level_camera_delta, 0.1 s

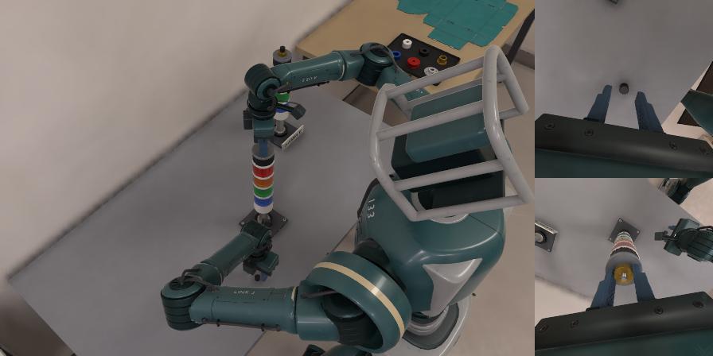R -10 877 778, 0 100 0, 7 0 -100, 27. L -27 1200 589, 0 100 0, 87 0 -50, 38. Base. Camera 1239, 0 79 61, 100 0 0

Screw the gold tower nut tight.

R500500500500532500490 L500513500 B500500500
